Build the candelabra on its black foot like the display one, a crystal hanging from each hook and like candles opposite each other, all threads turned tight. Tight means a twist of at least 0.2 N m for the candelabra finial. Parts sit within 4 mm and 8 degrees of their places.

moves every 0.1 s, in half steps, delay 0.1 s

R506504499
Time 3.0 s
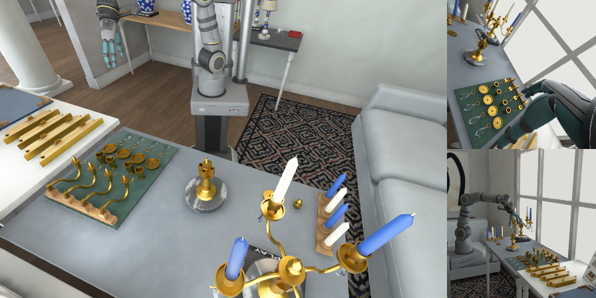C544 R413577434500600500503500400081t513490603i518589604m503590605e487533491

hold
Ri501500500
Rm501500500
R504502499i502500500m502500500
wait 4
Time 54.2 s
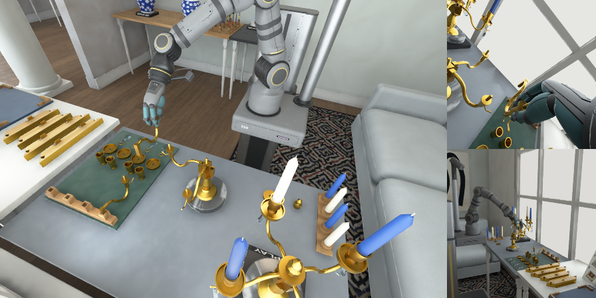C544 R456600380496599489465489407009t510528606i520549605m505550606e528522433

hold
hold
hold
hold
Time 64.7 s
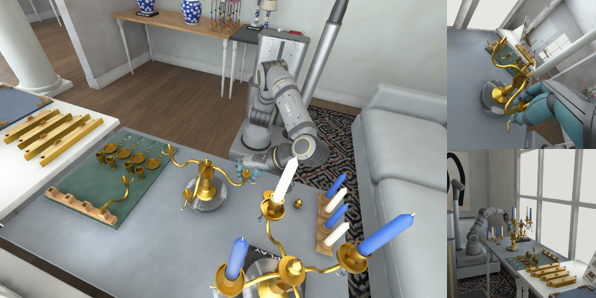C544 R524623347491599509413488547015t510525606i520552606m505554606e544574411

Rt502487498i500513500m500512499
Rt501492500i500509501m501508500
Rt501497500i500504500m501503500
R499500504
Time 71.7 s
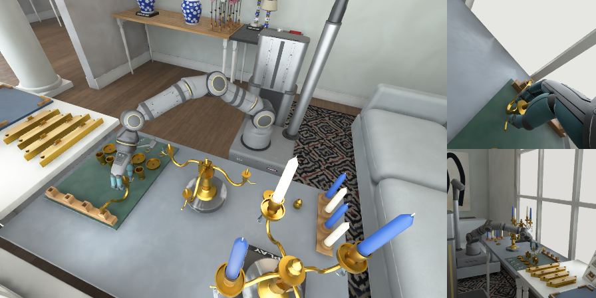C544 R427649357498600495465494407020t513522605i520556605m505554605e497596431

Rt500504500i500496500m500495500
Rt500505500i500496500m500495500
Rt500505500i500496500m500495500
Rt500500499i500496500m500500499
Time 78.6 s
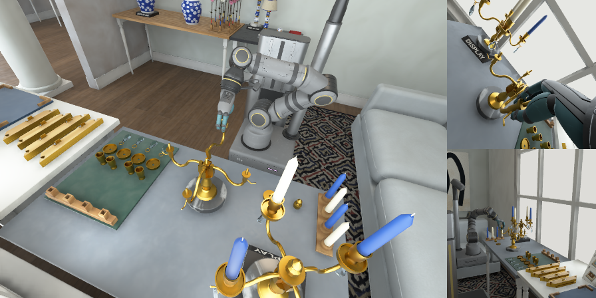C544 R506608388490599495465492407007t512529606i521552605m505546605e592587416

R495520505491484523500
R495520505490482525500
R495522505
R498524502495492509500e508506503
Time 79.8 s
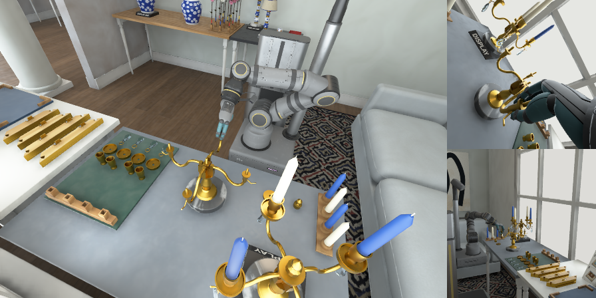C544 R505619389478597487477482404007t512529606i521552605m505546605e596589419

R500526500496500501500
R500520502492500503500
R500514502
hold
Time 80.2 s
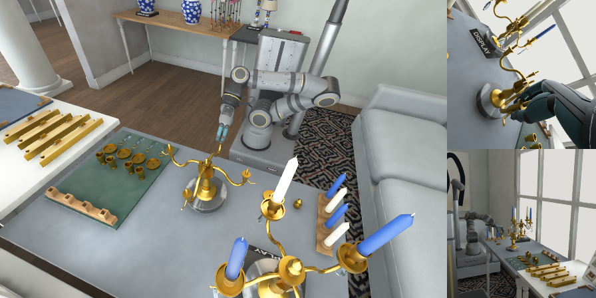C544 R505622389477596485477480405007t512529606i521552605m505546605e596590420

R498504500498500502500
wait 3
R498504500t500501499i499496499m500499499
Rt499500500i500499500m500499500
R498504500500502500500t500499500i500501500m500501500
Rt500499500i500502500m500502500
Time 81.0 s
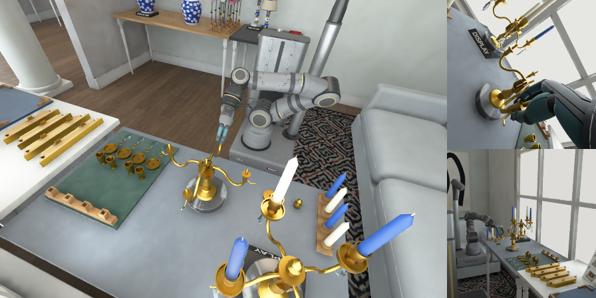C544 R505623389476596484477478405008t511528606i521552605m505546605e597590420

Rt501498500i500502500m500503500
Rt501497500i500503500m500503500
Rt501492499i500508500m500509500
Rt501488499i499513500m500514501
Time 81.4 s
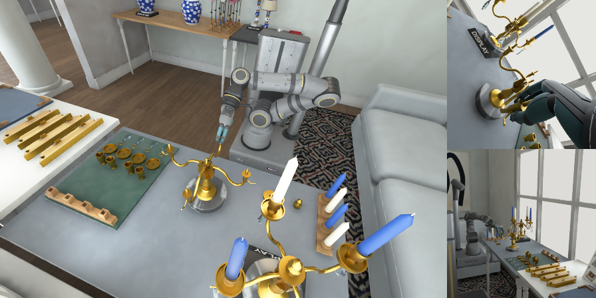C544 R505623389476596484476478405012t512527606i521554606m505548605e597591420

Rt501489499i499511500m500513501
Ri499505499
Ri500500499m500504500
R496500501t500499500i500498500
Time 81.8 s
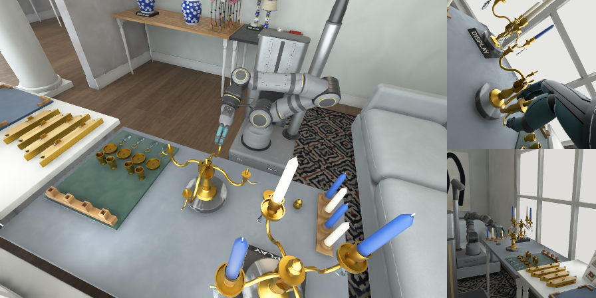C544 R505623389476596484476478405037t513515605i520567605m505563606e597591420

R481484505
R466468511500498500500
R458458514
R458460514e456460496
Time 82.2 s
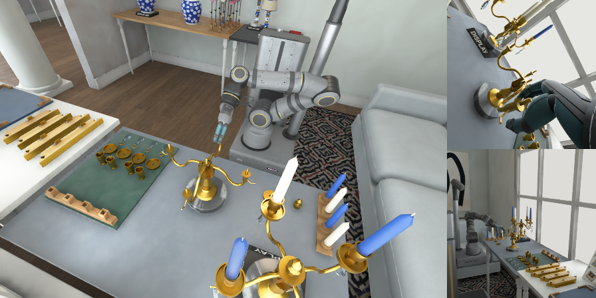C544 R503621390476596484477478405039t513514605i520565605m505564606e595588420

R470472512e469474494
R481486505
hold
hold
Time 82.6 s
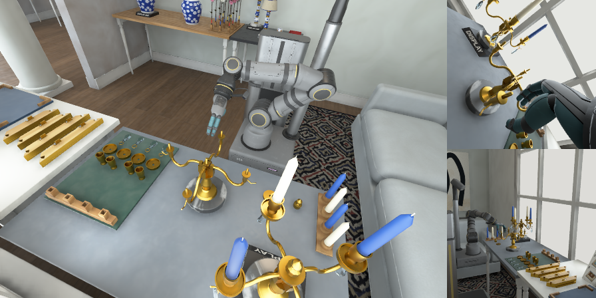C544 R498615392476596484477478405038t513514605i520565605m505565606e590583419

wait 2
Rt500498500i500503501m500496498
Rt500491501i498511501m499485490
Rt500482500i496519500m499474474
Rt500479499i495520498m500477466
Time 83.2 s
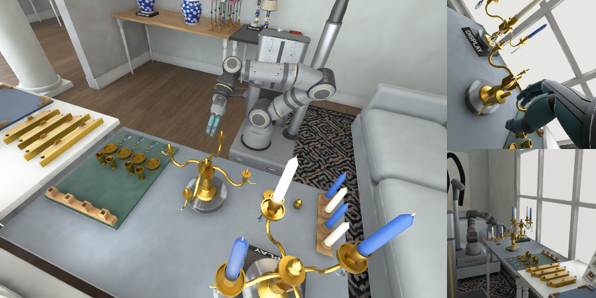C544 R498615392476596484477478405040t513511605i520569606m505559602e589583419

Rt500484498i495513497m501488472
hold
Ri498502499m500499494
Rm500500496
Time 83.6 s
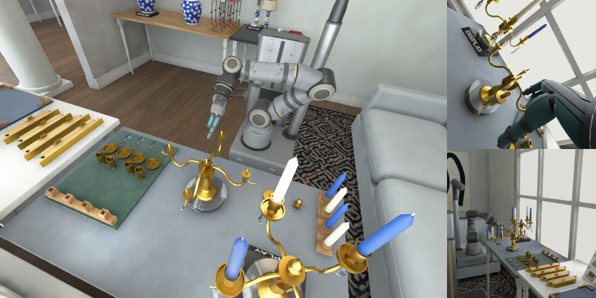C544 R498615392476596484477478405060t513490603i514588604m505536567e589583419

Rm500501496
R498494500e500492500
R498482500m500500499e500480500
R498474500e500472500
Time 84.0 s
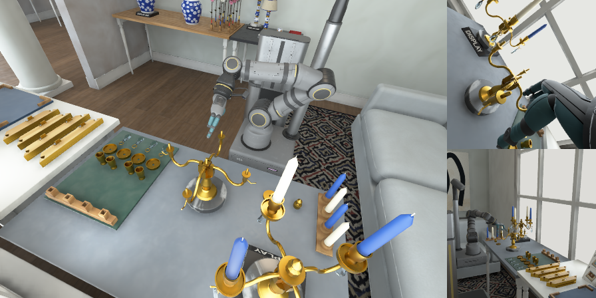C544 R498615392476596484477478405060t513489603i513588604m505537562e589583419

R498480500e500476500
hold
hold
hold
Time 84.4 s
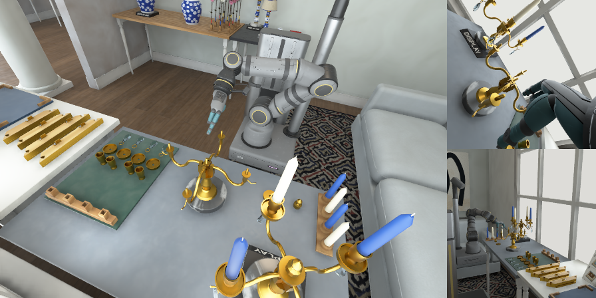C544 R498611392476596484477478405060t513489603i513588604m505536562e589579419

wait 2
B498496500
B492485500
B484471500
B477458500
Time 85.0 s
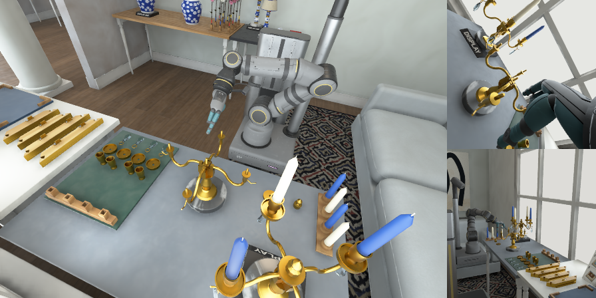C544 R497611393475596484477478405060t513489603i513588604m505536562e588579421

B473450500
B472447500
B473450500
B477458500
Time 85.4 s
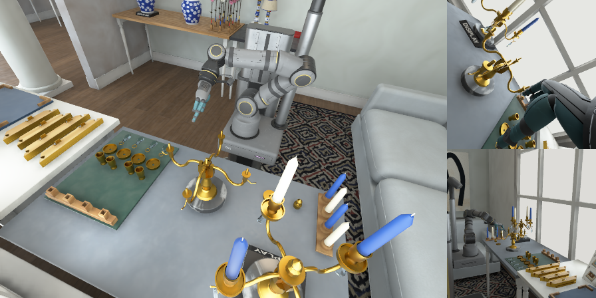C544 R482611410476596484477478405060t513489603i513588604m505536562e574579437

B484471500
B492486500
hold
hold
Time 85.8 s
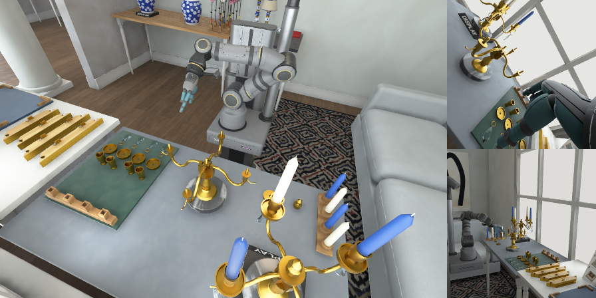C544 R472611421476596483477478405060t513489603i513588604m505536562e568583447

hold
R502502498
hold
hold
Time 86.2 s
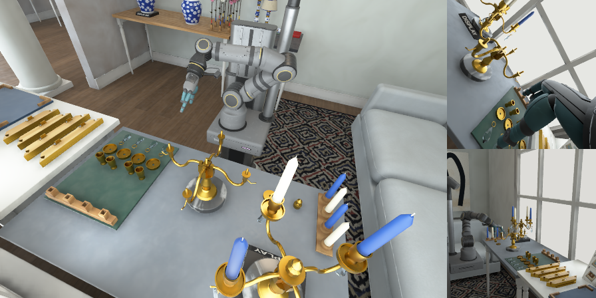C544 R472611421476596483477478405060t513489603i513588604m505536562e568583447

R504502499
hold
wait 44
R488492512502486498500t500507502i500498501
R473482531505472497500t500513502i500492501
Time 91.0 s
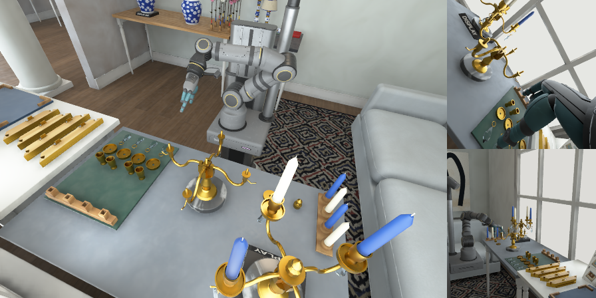C544 R472611421476596483477478405060t513489603i513588604m505536562e568583447

R457484546505458495500t500516501i500488501
R448494553505452493500t500512500i500488500
R445508549507450493500t500510500i500489500
R442518540507452495500t500505500i500489500
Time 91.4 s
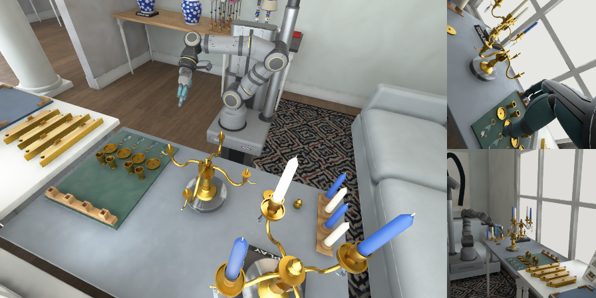C544 R467609426481597482494480402039t513505605i513576606m505536562e556572452

R444528522509452495500t500506500i500495500
R451538505508452497500i500496500
R459546490508450497500
R466552481508450497500t500501500i500496500
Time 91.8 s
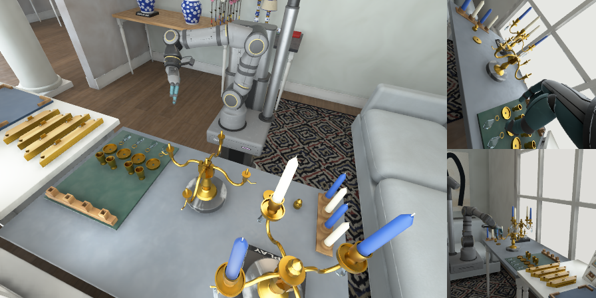C544 R458612432490598482520484403027t513512605i513567606m505536562e537564460

R473556476508450497500t500508499i500490499m500500498
R478558473510452497500t500501500i499500500m500501500
R484558471510452499500i500503500m500500501
R486558470510452499500i500505500m500500501
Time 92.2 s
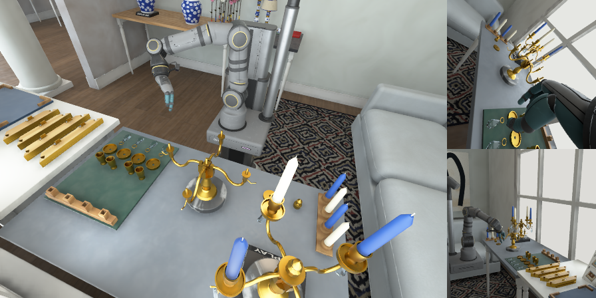C544 R453620429496599484545488411020t513516604i513560605m505537561e520562467

R488558468510450501500e380532531
R490560468510450501500e381538526
R490560468508452501500e387544516
R492562469508452501500e392548505
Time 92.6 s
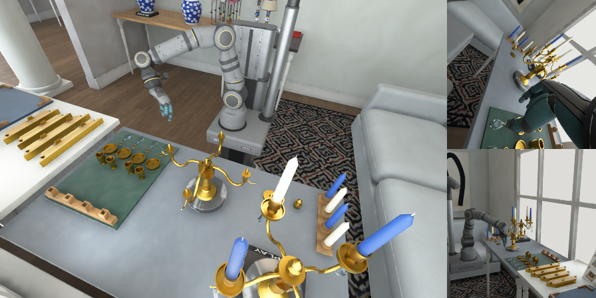C544 R450629425500599490567492426025t513514605i513565605m505537562e506565471

R492564469510452501500
R495568467510450503500
R495570467510450503500
R496574469507452505500
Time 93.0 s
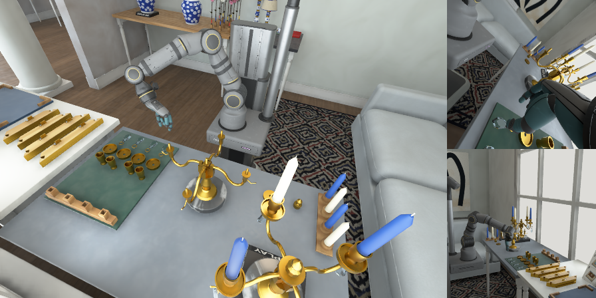C544 R448639420502600495584496446025t513514605i513565605m505537562e493571470

R498578473507456505500
R499576478505462505500
R500558486506472503500
hold
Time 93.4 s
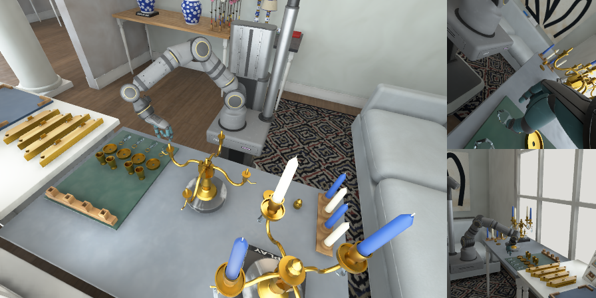C544 R447651416501600499595499468025t513514605i513565605m505537562e483578466

hold
hold
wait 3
R506500499
R508500497
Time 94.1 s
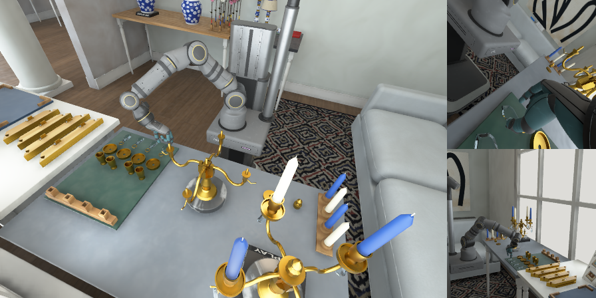C544 R447655415500600501597500475025t513514605i513565605m505537562e481580464

R508500497
hold
hold
hold
R502518500498500500500
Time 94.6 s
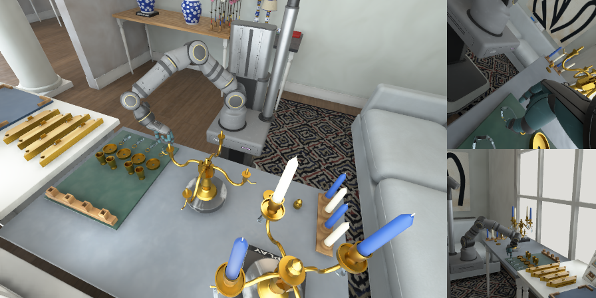C544 R448655415500600501597500475025t513514605i513565605m505537562e481579464

R500534500
R500544500
R500542498
R502528498
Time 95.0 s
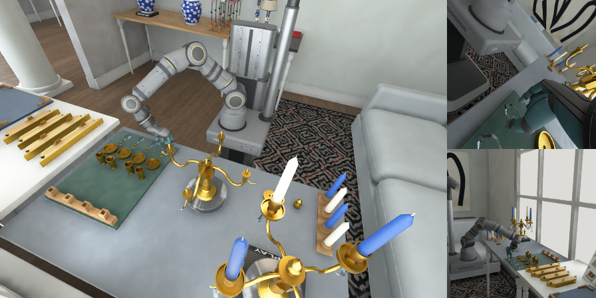C544 R447659415500600500597500475025t513514605i513565605m505537562e480581464

hold
hold
hold
R504506501t500506500i500495500
hold
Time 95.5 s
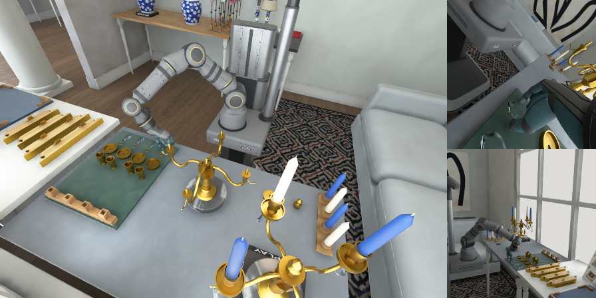C544 R447661415500600500597500475025t513514605i513565605m505537562e479582464

R504508501
Rt501506500i500495500
Ri500495500
R502508500t500506500i500495500
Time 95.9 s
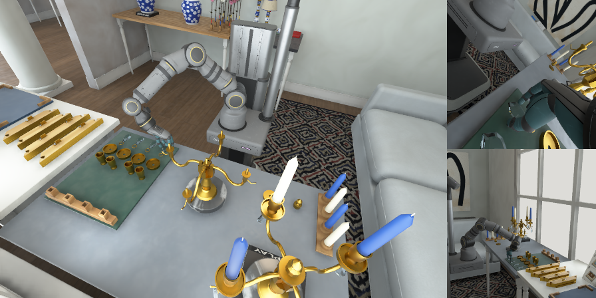C544 R447661415500600500597500475020t512516605i513561606m505537562e479582464

Rt500507500i500494500
Rt500507500i500493500
Rt500507499i500493499
Rt501508499i501492499
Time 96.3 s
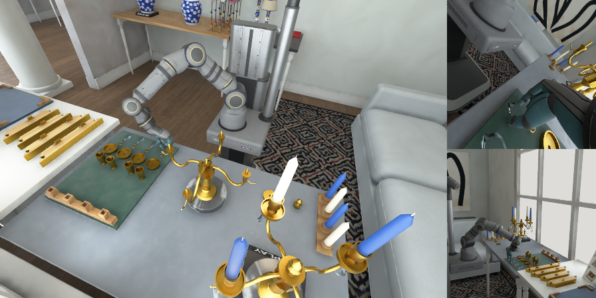C544 R447661415500600500597500475015t512520605i512558606m505537562e479582464

Rt501504499i501496499
Rt501508498i501493498m500500499
Rt501510498i501491498m500500497
hold
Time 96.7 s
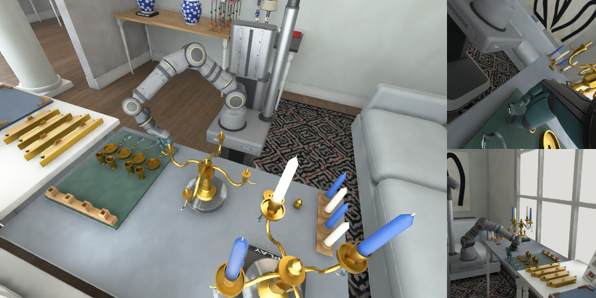C544 R447661415500600500597500475013t512521605i513556605m505537562e479582464

R504508499t501510498m500500497
Rm500500497
hold
R504504499
R509486495m500500497
R516460490
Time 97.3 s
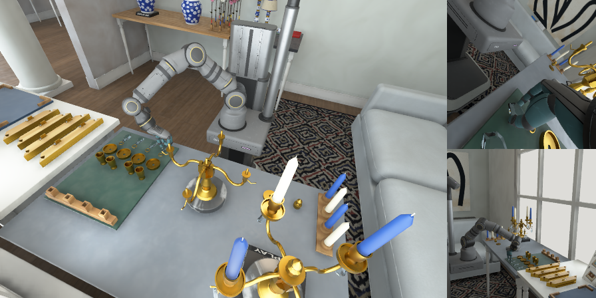C544 R447661415500600500597500475013t512521605i512555606m505537557e479582464

R529428478498500502500
R547404464t501507499i501494499
R563392454496502501500i501495499m500500501
R576388448496502501500
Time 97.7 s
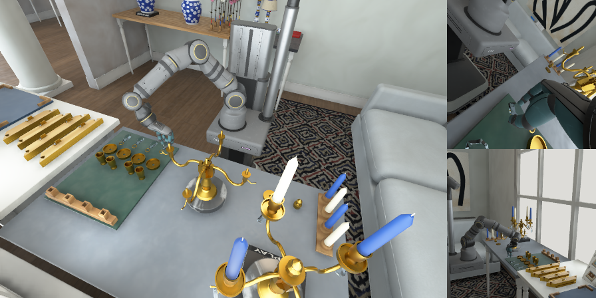C544 R450653413499600499597500475012t512522605i512556606m505537555e483578464

R586390450m500500502
R594394451494500501500i501494498
R605402456t500507498i501493498
R616414464494500499500i501492498
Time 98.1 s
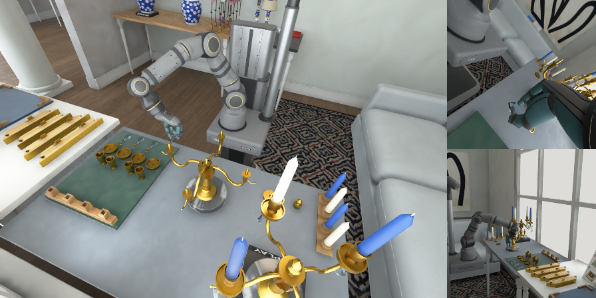C544 R462635405498600497597501474012t513522605i513557606m505537556e495570463

R628428478494500499500t501508498i501491498m500500499
R638442493494500501500t501509498
R641458514m500501498
R643474530496500501500
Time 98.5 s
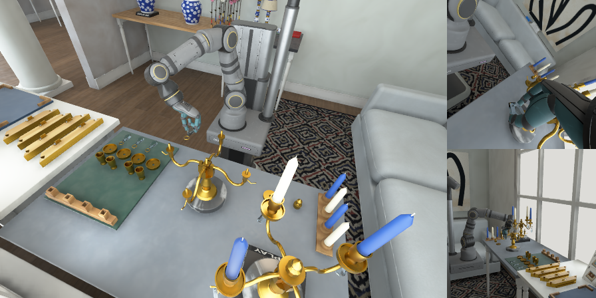C544 R481622401498600494597500474012t513522605i513556606m505537556e512564463

R639488546496502499500
R632502551e662528499
R606520537496500499500
R576536517
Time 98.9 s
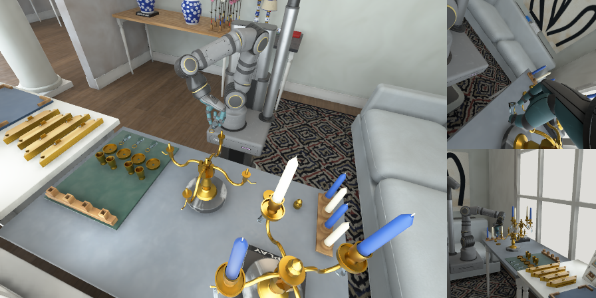C544 R503618407497600491596501473012t513522605i513556606m505538555e542564463

R544536502
Rt501508498i501492498
Rt501506499i501494499m500500501
hold
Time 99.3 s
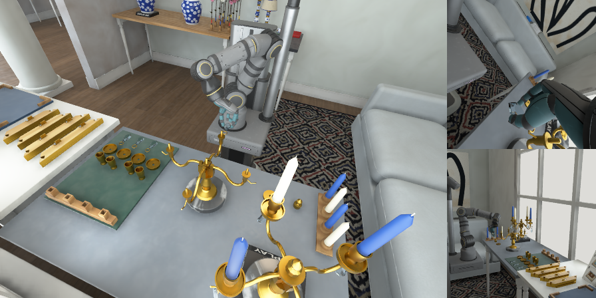C544 R512623409497599490596500474012t513522605i513556606m505538555e552568464

Rt500506499m500499502
hold
R503502496
hold
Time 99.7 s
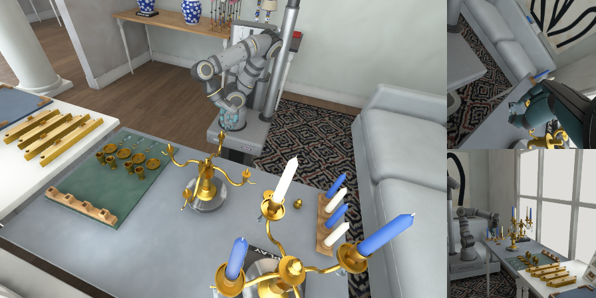C544 R512623409497599490596500474012t513522605i513557606m505537556e552568464

R503496494
R501492492
R501498492
R501510492
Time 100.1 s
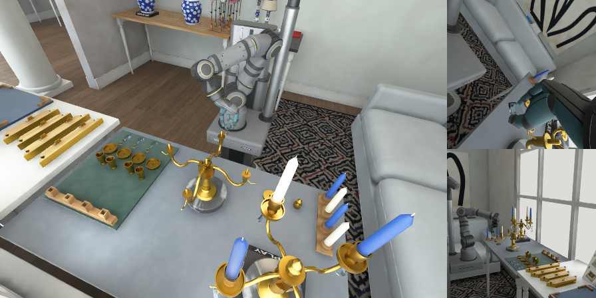C544 R512622408497599490596500474012t513522605i513557606m505537556e552568464

R501520492
R501522492
R500520488
R498520486
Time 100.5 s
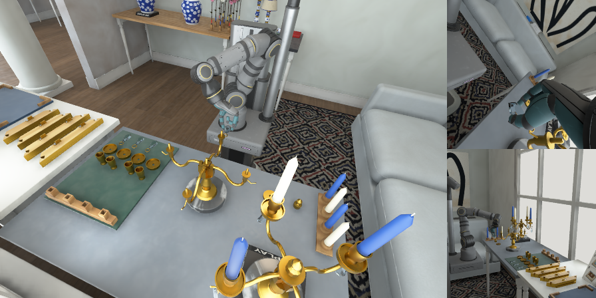C544 R512624408497599490596500474012t512522605i513557606m505537556e551567464

R496528485
R498538488
R499542490e463488489
R500540488
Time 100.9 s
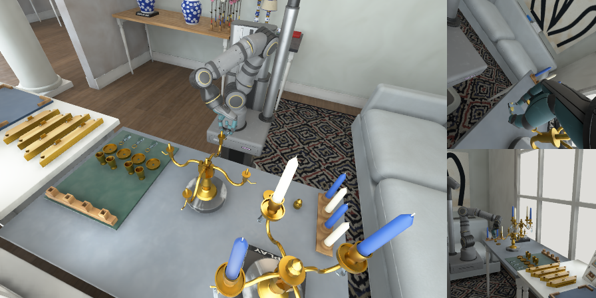C544 R511629406497599490596500474012t512522605i513557606m505537556e548566464

R498536484
R497534479
R495530477
R495528475
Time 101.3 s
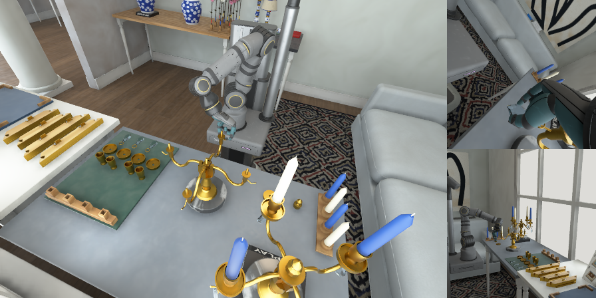C544 R511634404497599490597500474012t512522605i513556606m505537556e544565463

R494524473
R494522471
hold
R498508486
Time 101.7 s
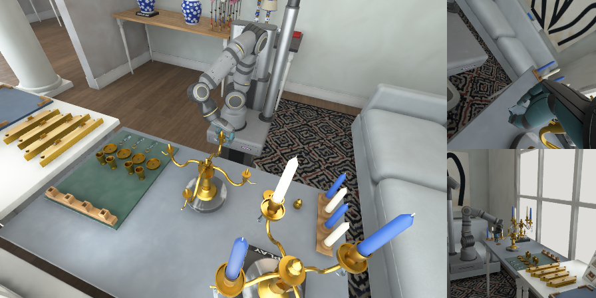C544 R509638400497599490596500474012t512522605i513556606m505537556e537563462

hold
hold
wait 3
R502504498
hold
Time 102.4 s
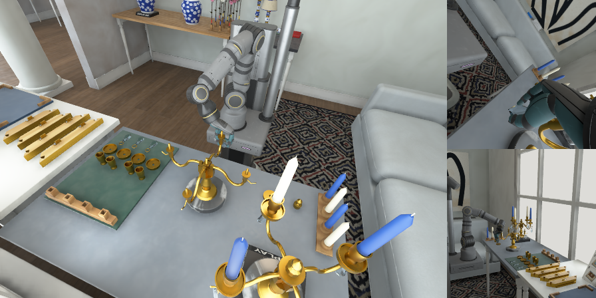C544 R509638399497599490596500474012t512522605i513556606m505537556e534563462

Rt502506499m500500501
hold
hold
R502502498500502500500t500503499i500497499
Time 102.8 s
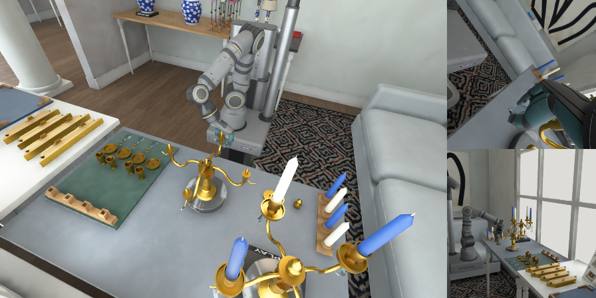C544 R509638399497599490596500474012t514522605i513556606m505537557e534563462

Rt499500500i500499500m500500499
Rt499499500i500501500
Rt499498500i500502500
Rt499498500i500502500
